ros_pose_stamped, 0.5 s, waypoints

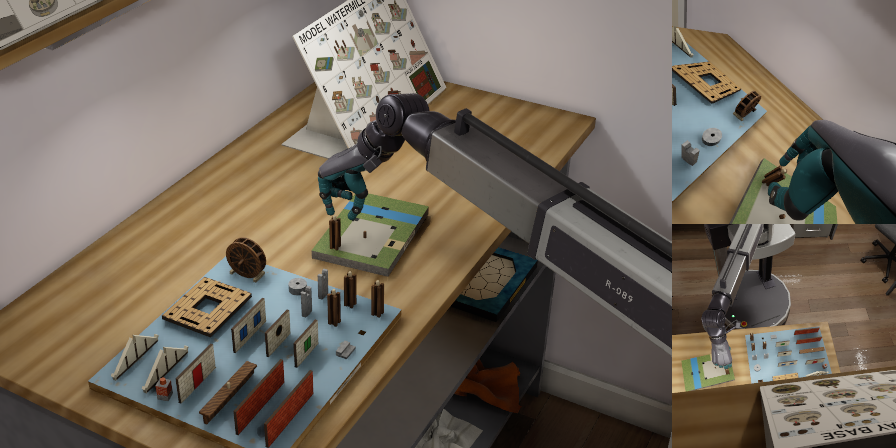R 699 -418 965, -3 4 -100, 97 -22 -4, 10, tips 15 27 122, 15 68 123, 6 37 87, -9 32 78, -18 32 70. Base. Camera 336 1049 1954, 20 -80 -56, -97 -24 -2
pose: {position: {x: 0.6989, y: -0.4176, z: 0.9646}, orientation: {x: -0.782, y: -0.623, z: -0.002, w: 0.025}}
gripper: {position: 0.0102}
thumb: {thumb_x: 0.0147, thumb_y: 0.0271, thumb_z: 0.1216}
index: {index_x: 0.0154, index_y: 0.0680, index_z: 0.1226}
middle: {middle_x: 0.0060, middle_y: 0.0366, middle_z: 0.0870}
ring: {ring_x: -0.0085, ring_y: 0.0316, ring_z: 0.0781}
little: {little_x: -0.0181, little_y: 0.0321, little_z: 0.0699}
base: {forward: 0.0000, left: 0.0000, turn_left: 0.000}

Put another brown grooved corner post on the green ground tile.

pose: {position: {x: 0.5996, y: -0.2722, z: 0.9543}, orientation: {x: -0.794, y: -0.608, z: 0.002, w: 0.003}}
gripper: {position: 0.0103}
thumb: {thumb_x: 0.0148, thumb_y: 0.0269, thumb_z: 0.1216}
index: {index_x: 0.0148, index_y: 0.0675, index_z: 0.1228}
middle: {middle_x: 0.0057, middle_y: 0.0367, middle_z: 0.0864}
ring: {ring_x: -0.0085, ring_y: 0.0315, ring_z: 0.0776}
little: {little_x: -0.0178, little_y: 0.0323, little_z: 0.0702}
base: {forward: -0.0001, left: -0.0002, turn_left: 0.000}
